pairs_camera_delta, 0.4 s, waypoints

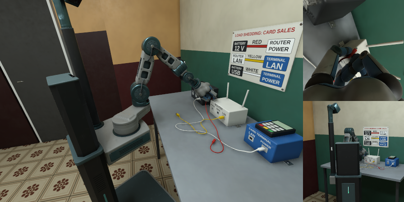R 429 -22 939, 80 50 33, 36 4 -93, 5, tips 0 -19 160, -22 0 96, 0 5 152, 16 0 128. Base. Camera 497, -10 -92 -39

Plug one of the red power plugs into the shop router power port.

position x=+1 y=+1 z=-1 rotation rx=-0.3 ry=+0.0 rz=+0.3 grip=-5 thumb thumb_x=+0 thumb_y=+15 thumb_z=-7 index index_x=-1 index_y=+0 index_z=+1 middle middle_x=+0 middle_y=-12 middle_z=-7 ring ring_x=+3 ring_y=+0 ring_z=-3
